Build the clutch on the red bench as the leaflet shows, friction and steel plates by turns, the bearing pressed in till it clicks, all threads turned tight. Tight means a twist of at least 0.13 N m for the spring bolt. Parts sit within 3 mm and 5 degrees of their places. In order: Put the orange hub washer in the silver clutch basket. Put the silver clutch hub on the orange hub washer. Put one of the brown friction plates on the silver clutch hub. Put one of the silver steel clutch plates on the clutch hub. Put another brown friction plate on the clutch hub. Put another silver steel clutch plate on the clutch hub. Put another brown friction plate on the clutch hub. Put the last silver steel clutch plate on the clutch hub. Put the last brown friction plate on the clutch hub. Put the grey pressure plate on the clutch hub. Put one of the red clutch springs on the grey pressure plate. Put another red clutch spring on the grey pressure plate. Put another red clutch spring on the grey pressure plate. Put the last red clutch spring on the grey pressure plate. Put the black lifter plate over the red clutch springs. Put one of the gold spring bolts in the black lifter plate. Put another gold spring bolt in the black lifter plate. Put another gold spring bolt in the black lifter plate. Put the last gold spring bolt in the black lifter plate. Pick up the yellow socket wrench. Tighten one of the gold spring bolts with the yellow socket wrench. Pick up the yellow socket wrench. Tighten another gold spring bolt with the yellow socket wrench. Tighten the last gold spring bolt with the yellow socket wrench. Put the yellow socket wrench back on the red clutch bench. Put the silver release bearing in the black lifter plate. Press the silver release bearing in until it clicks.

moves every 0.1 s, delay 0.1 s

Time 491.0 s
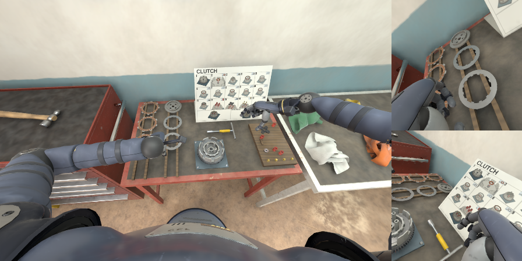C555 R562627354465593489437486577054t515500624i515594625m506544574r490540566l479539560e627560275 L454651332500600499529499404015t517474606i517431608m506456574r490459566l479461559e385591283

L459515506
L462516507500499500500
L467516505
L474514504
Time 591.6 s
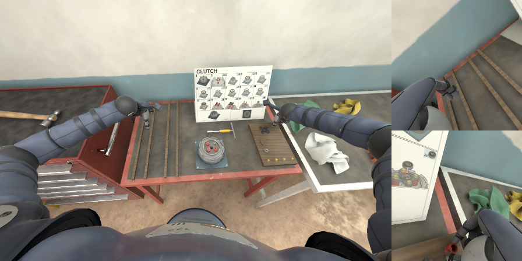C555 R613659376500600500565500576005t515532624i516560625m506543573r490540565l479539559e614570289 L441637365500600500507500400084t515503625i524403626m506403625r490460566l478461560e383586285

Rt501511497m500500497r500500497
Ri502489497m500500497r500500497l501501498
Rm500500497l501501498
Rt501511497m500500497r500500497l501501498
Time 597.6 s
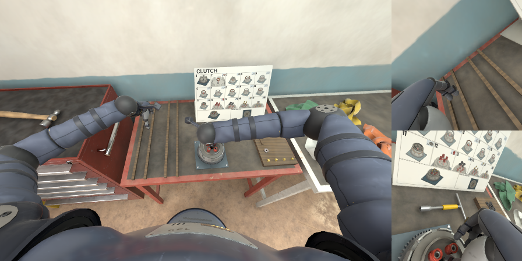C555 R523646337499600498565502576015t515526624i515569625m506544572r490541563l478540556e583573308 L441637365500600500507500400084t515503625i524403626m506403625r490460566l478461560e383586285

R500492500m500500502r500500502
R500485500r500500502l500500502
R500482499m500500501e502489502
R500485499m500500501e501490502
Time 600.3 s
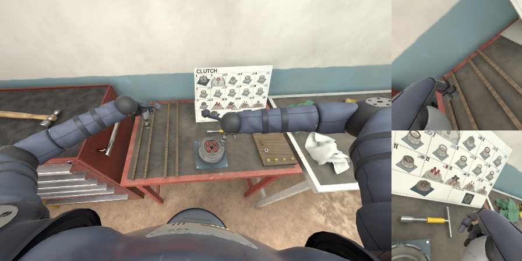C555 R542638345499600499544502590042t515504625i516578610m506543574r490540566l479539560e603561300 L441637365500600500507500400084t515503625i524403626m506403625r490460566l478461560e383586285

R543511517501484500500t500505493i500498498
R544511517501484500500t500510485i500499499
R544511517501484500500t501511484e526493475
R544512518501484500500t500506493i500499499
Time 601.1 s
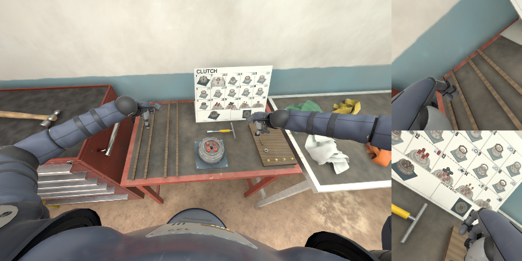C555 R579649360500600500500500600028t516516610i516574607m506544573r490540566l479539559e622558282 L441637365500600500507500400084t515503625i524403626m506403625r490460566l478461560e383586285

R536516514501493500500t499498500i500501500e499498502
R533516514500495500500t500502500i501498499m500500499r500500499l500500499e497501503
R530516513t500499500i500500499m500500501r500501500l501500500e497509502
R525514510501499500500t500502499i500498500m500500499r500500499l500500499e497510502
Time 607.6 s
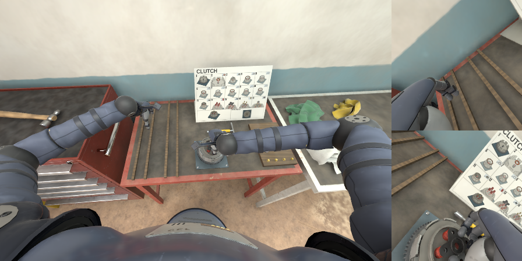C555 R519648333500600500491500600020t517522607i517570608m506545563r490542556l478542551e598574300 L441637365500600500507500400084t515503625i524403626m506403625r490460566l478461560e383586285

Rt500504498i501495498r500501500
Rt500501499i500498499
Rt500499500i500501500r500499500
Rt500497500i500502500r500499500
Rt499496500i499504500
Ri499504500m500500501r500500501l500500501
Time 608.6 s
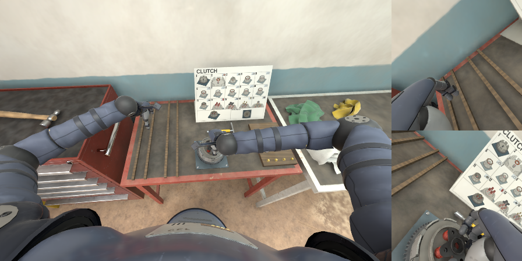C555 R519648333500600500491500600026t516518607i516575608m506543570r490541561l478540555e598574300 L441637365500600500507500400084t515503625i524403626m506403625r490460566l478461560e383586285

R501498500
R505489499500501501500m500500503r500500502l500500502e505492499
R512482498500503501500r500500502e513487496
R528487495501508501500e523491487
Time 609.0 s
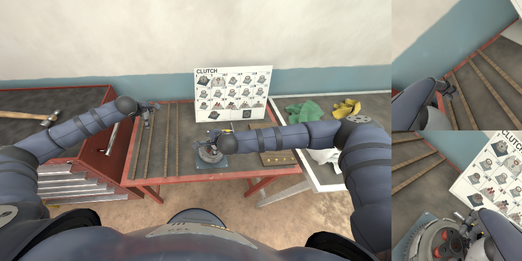C555 R521645333499600500492500600026t516518607i516575608m506543574r490541565l478540557e601572299 L441637365500600500507500400084t515503625i524403626m506403625r490460566l478461560e383586285

R543497492502513502500l501500501e531497477
R552503491502516502500e534499471
R554504491502516502500e535498467
R554505490502515502500l500499501e533498464
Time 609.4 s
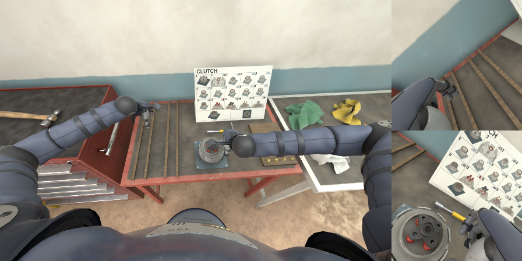C555 R539644330497600503511497599026t516518607i516575608m506543574r490541566l479540559e615570288 L441637365500600500507500400084t515503625i524403626m506403625r490460566l478461560e383586285

R553506490502515502500e530497463
R552507491502515501500e527496463
R552509491502514501500e524495463
R549511491502511501500e520494465
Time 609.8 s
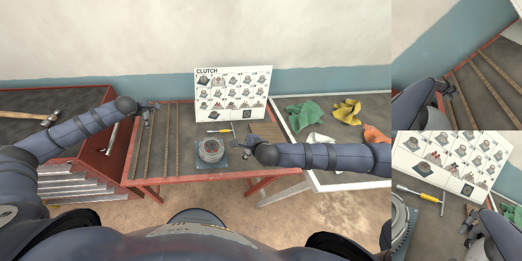C555 R561647326495600507533495594026t516518607i516575608m506543574r490541566l479539560e627569271 L441637365500600500507500400084t515503625i524403626m506403625r490460566l478461560e383586285

R545514492501508501500e517495467
R541516493501505501500e513495471
R538518493e510495475
R531516495
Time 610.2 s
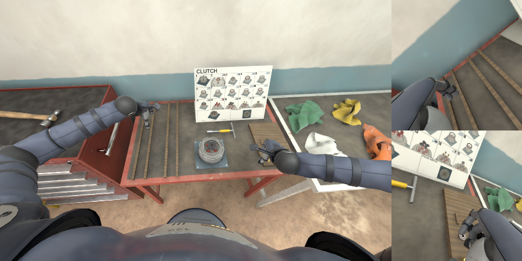C555 R580653323495599510543494590026t516518607i516575608m506543574r490541566l479539560e633566259 L441637365500600500507500400084t515503625i524403626m506403625r490460566l478461560e383586285

R523512497
R512507498
hold
hold
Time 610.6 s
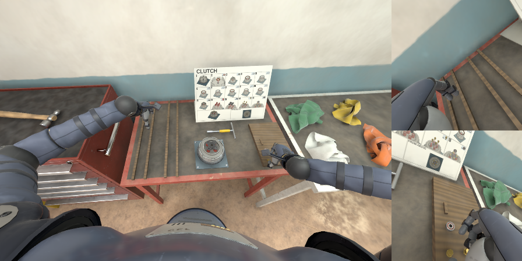C555 R588657322494599510543494590026t516518607i516575608m506543574r490541566l479539560e634566255 L441637365500600500507500400084t515503625i524403626m506403625r490460566l478461560e383586285

hold
hold
R500501500t500504500i500496500
R501503499500501500500t501510500i501492500
R501505499t500503499i500498499m500500499r500500499l500500499
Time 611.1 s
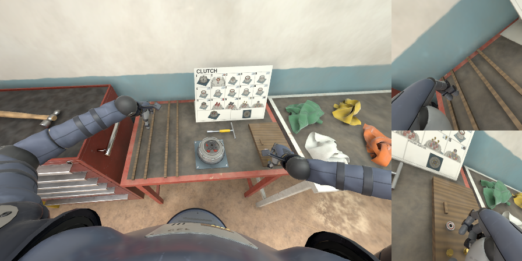C555 R588658322495599510543494590022t516520607i517573608m506543574r490541566l479539560e634566255 L441637365500600500507500400084t515503625i524403626m506403625r490460566l478461560e383586285

R501505500i500498500m500501500r500499500l501500500
R501505500t501505499i501495500
R501505499t500498500i501496500
R501505499t500501500i500498500
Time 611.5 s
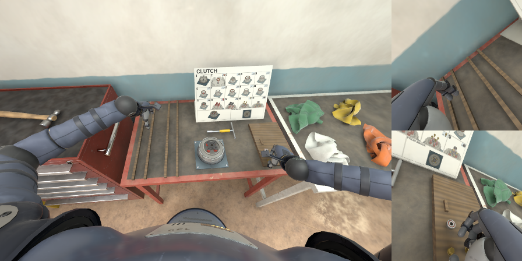C555 R589660322495599510543494590014t517526606i517567608m506544574r490540566l479539559e634567256 L441637365500600500507500400084t515503625i524403626m506403625r490460566l478461560e383586285

R501505499t500502500i500498500
R501505499
R501506499i500499500
R500508500t500502499i500497499m500500499r500501499
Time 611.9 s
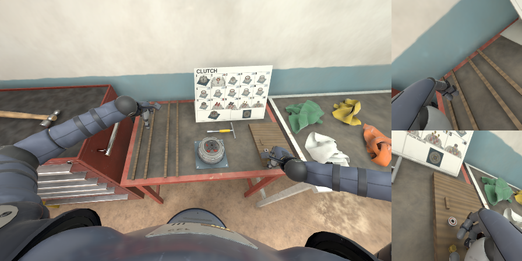C555 R589662321495599510544494590012t517527606i518565608m506544574r490540566l479539559e634568256 L441637365500600500507500400084t515503625i524403626m506403625r490460566l478461560e383586285

R500509500t500502500i500500501m500499500r500501500
R500506500i500498500r500500499
Ri500501500r499500500
hold
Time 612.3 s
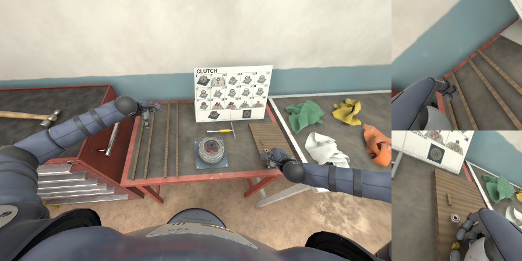C555 R589665321495599510544494590009t517530606i518564608m506543574r490540566l479539559e633569257 L441637365500600500507500400084t515503625i524403626m506403625r490460566l478461560e383586285

hold
Rt500504500i500495500
Ri500495500r501500500
Rt500504500
Ri500495500
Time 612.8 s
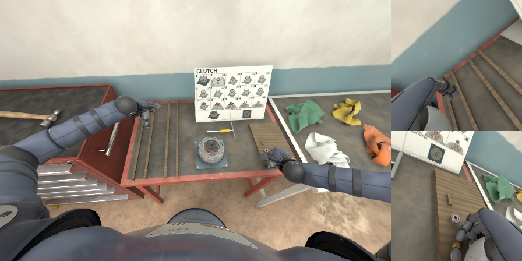C555 R589665321495599510543494590003t517533606i518560608m506543574r490540566l479539560e633569257 L441637365500600500507500400084t515503625i524403626m506403625r490460566l478461560e383586285

Rt500502500
Rt500497500i500495500
Rt500499499i500499499
Rt501503498i501497498m500501498r500500499l500500499
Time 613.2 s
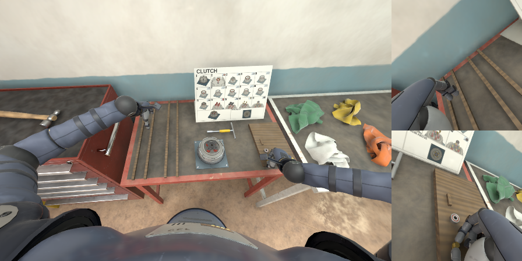C555 R589665321495599510543493590002t517532606i519556608m506543574r491540566l479539560e633569257 L441637365500600500507500400084t515503625i524403626m506403625r490460566l478461560e383586285

Rm500500497r500500497l500500498
Rt501504499i501496498m500500497l500500497
Rm500500497r500500497
Rm500500497r499500497l500501498
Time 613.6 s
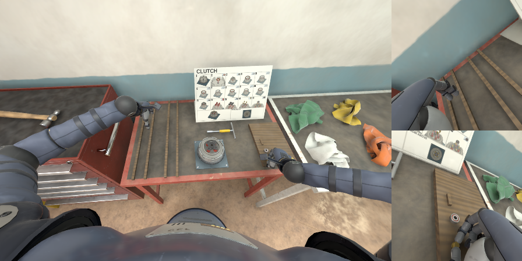C555 R589665321495599510543494590001t518534606i519556607m506543571r491540563l479539557e633569257 L441637365500600500507500400084t515503625i524403626m506403625r490460566l478461560e383586285

Rr499501498
R499497500m500500498l500501499
R499491500
R495483502
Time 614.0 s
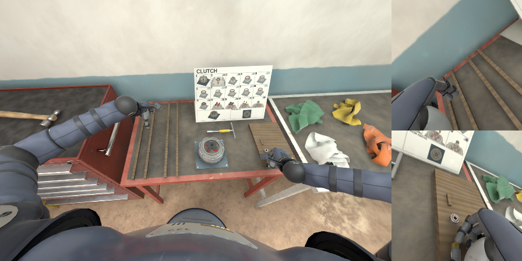C555 R589663321495599510543494590001t518534606i519556607m506543568r490541561l478540555e634569256 L441637365500600500507500400084t515503625i524403626m506403625r490460566l478461560e383586285

R488476503
R480470505500500499500e500492507
R473463507e498490514
R465461509500501500500
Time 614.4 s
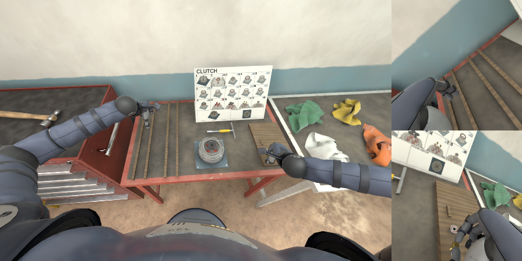C555 R581651323495599510543493590001t518534606i519556608m506543568r490541561l478540555e633565259 L441637365500600500507500400084t515503625i524403626m506403625r490460566l478461560e383586285

R458464510500503500500
R453473511500505500500
R449484513500507501500e468511553
R446493514499508501500
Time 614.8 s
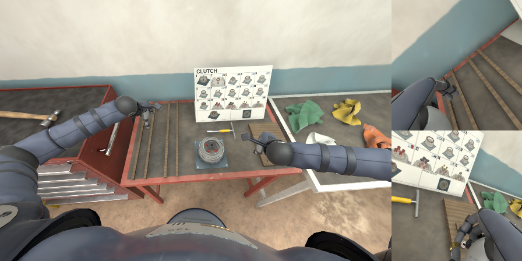C555 R562639328495599511550493587001t518534606i519556608m506544568r490541561l478540555e625568276 L441637365500600500507500400084t515503625i524403626m506403625r490460566l478461560e383586285

R445498514499509501500
R445501513500510501500e448521546
R447502512500510500500e446519540
R453503511500508500500e451515531
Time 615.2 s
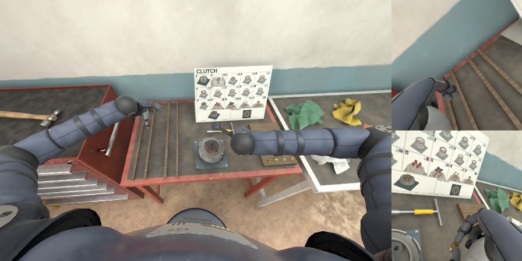C555 R539639333496599510561494579001t518534606i519556608m506544568r490541561l478540555e603576296 L441637365500600500507500400084t515503625i524403626m506403625r490460566l478461560e383586285

R462506508500505501500
R471507507
R478508505
R485507503500500500500
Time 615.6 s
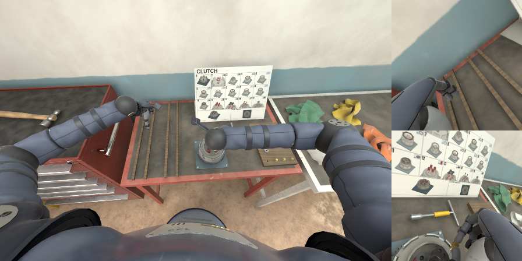C555 R525642336495599510565495576001t518534606i519556608m506544568r490541561l478540555e590581302 L441637365500600500507500400084t515503625i524403626m506403625r490460566l478461560e383586285

R493504502
hold
hold
hold
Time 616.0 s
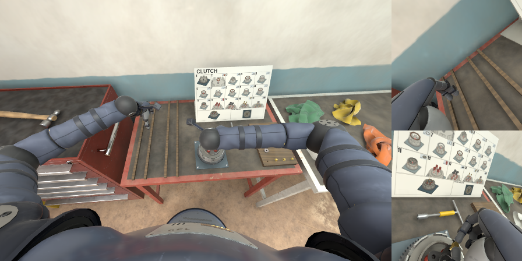C555 R523643337496599510565495576001t518534606i519556608m506544568r490541561l478540555e588582303 L441637365500600500507500400084t515503625i524403626m506403625r490460566l478461560e383586285

hold
R500502499501500500500
R500505499
R500506499501500501500
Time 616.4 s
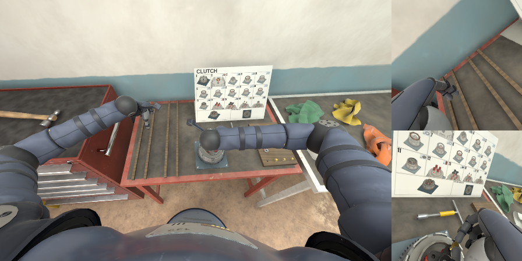C555 R524644337496599511565494576001t518534606i519556608m506544568r490541561l478540555e588583302 L441637365500600500507500400084t515503625i524403626m506403625r490460566l478461560e383586285

R500505499
R501505499
R500505500
R500503500
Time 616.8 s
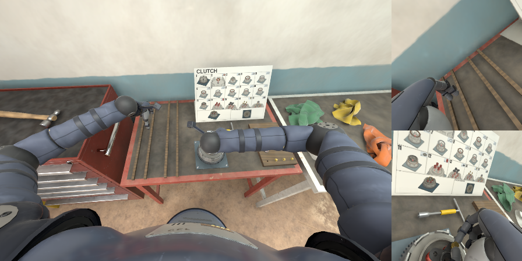C555 R523646337495599512565494576001t518534606i519556608m506544568r490541561l478540555e588584302 L441637365500600500507500400084t515503625i524403626m506403625r490460566l478461560e383586285

hold
hold
Rt500501499i500498499
Rt499500500i500499500
Rt500498500i500502500
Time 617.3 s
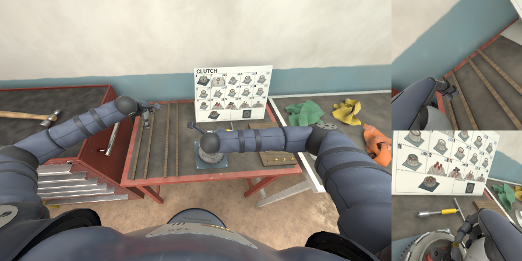C555 R523646337495599512565495576001t518534606i519556608m506544568r490541561l478540555e588584302 L441637365500600500507500400084t515503625i524403626m506403625r490460566l478461560e383586285

Rt500497500i500503500
Rt501495501i500504500
Rt500496500i499506500m500500502r500500501l500500501
Rt500498500i499505500m500500504r500500502l500500502
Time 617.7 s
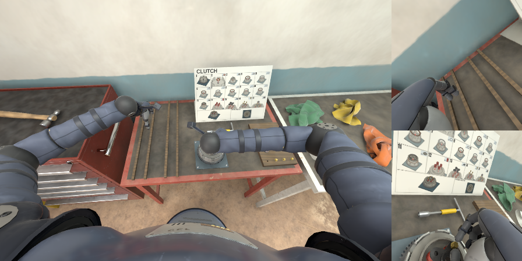C555 R523646337495599512565495576008t518529607i519561608m506543568r490541561l478540555e588584302 L441637365500600500507500400084t515503625i524403626m506403625r490460566l478461560e383586285

Rm500500505
Rm500500504r500500502l500500502
Rr500500502
R502495499r500500502
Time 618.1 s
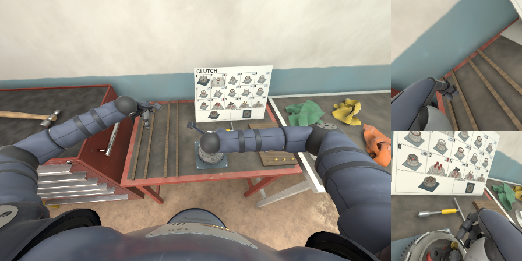C555 R523646337495599512565495576010t518529606i518564608m506543573r490541564l478540558e588584302 L441637365500600500507500400084t515503625i524403626m506403625r490460566l478461560e383586285

R506485499500499500500m500500501r500500502l501500501e507489502
R518483497500498499500e521485497
R535491493500496499500r500499501l501499501e535485487
R546501490500494499500e546486477
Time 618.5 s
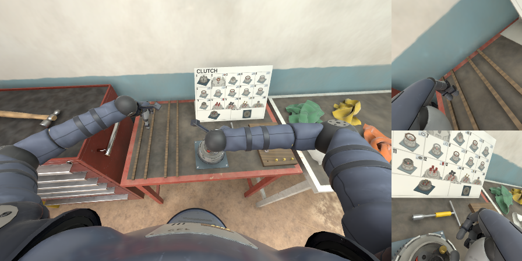C555 R532641335495599512563494578010t518529606i518564608m506543574r490541566l479540559e596579299 L441637365500600500507500400084t515503625i524403626m506403625r490460566l478461560e384586285

R551505489500493499500e549487470
R551506490499494499500e547487466
R550506490499494500500e544484463
R550506490500493499500e541482460
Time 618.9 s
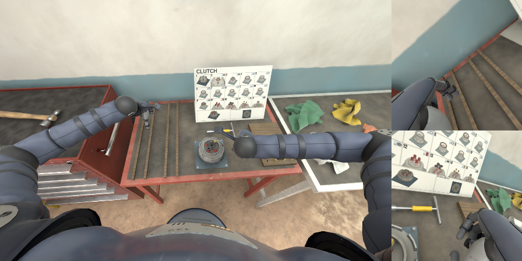C555 R553644331495599511555494583010t518529606i518564608m506543574r490540566l479539559e616573286 L441637365500600500507500400084t515503625i524403626m506403625r490460566l478461560e383586285

R550505490500493499500
R550506489500494499500
R551508489500495500500
R548511490500496500500
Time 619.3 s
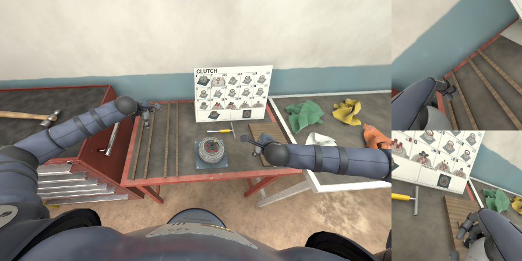C555 R574646327495599510547493588010t518529606i518564608m506543574r490540566l479539559e630566266 L441637365500600500507500400084t515503625i524403626m506403625r490460566l478461560e383586285

R544513491500497500500e516487464
R540515492500498499500
R537517493
R532517493500499500500
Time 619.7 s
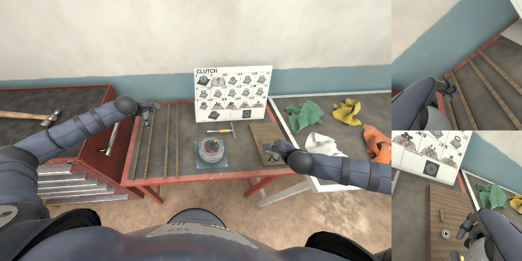C555 R592653323496599510544493590010t518529606i518564608m506543574r490540566l479539559e636563253 L441637365500600500507500400084t515503625i524403626m506403625r490460566l478461560e383586285

R526514494
R517508497
R507503499
hold
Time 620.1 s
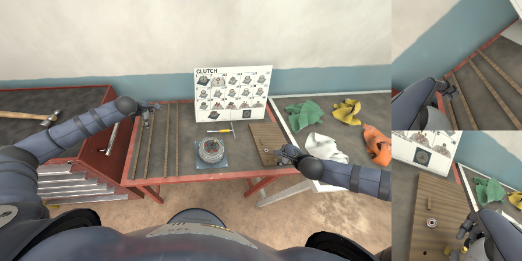C555 R600657322495599510543493590010t518529606i518564608m506543574r490540566l479539559e637562248 L441637365500600500507500400084t515503625i524403626m506403625r490460566l478461560e383586285

hold
hold
R499507500
R499514501
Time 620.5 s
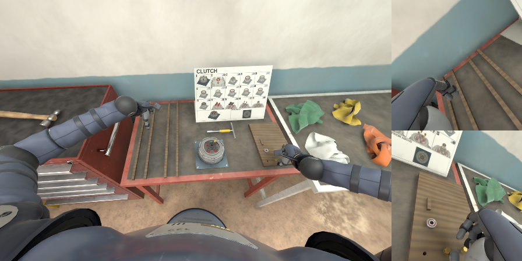C555 R599658322495599510543493590010t518529606i518564608m506543574r490540566l479539559e637563249 L441637365500600500507500400084t515503625i524403626m506403625r490460566l478461560e383586285

R499516501
R500513501
R500510500
R500508499
